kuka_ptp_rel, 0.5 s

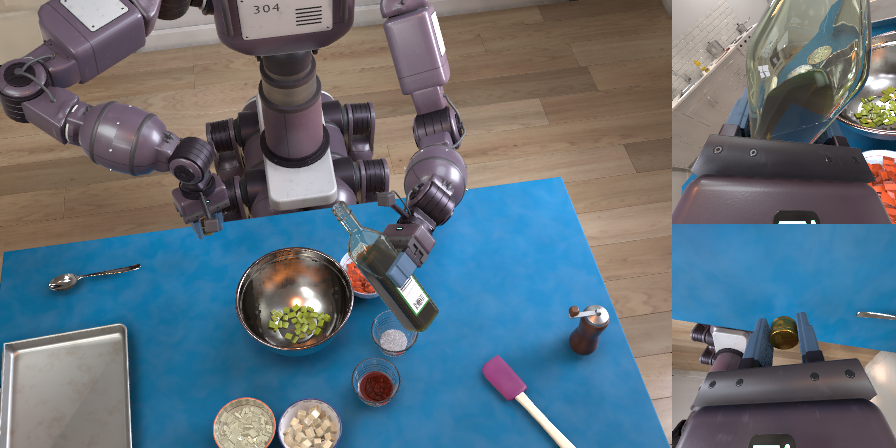R joints 78 69 -74 117 -102 76 -135, 566 -219 114, 16 1 -99, 38 -92 5, 31. L joints 47 17 -5 86 -122 41 -71, 793 97 203, 74 -66 -9, -55 -53 -65, 61. Torso joints 231. Camera 1526 -76 1431, -57 7 -82, 15 99 -2

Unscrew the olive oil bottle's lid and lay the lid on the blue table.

R: PTP_REL {A1 -5.30, A2 -5.73, A3 -3.52, A4 -8.31, A5 0.89, A6 -1.78, A7 -4.73}
R: GRIP(0.0)
L: PTP_REL {A1 8.38, A2 -1.91, A3 -3.01, A4 -17.95, A5 2.38, A6 -12.98, A7 -12.74}
L: GRIP(51.4)
